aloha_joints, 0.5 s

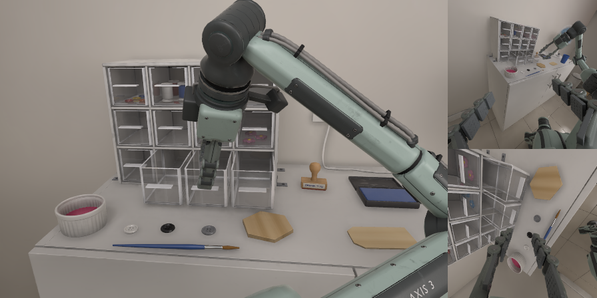R joints 90 103 -40 131 99 -105 -27, 353 -441 146, 52 -18 -84, -66 54 -52, 44. L joints 58 30 -12 115 -74 85 12, 465 37 204, 7 -95 -32, -90 -20 40, 116. Torso joints 168. Camera -42 -172 339, 75 -58 -33, -62 -79 -2
[1.007, 0.531, -0.210, 2.006, -1.297, 1.481, 0.207, 1.00, 1.579, 1.797, -0.699, 2.279, 1.726, -1.837, -0.464, 0.38, 0.168]

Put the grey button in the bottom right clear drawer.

[1.007, 0.531, -0.210, 2.005, -1.296, 1.481, 0.207, 1.00, 1.456, 1.649, -0.712, 2.267, 1.634, -1.996, -1.376, 0.38, 0.168]
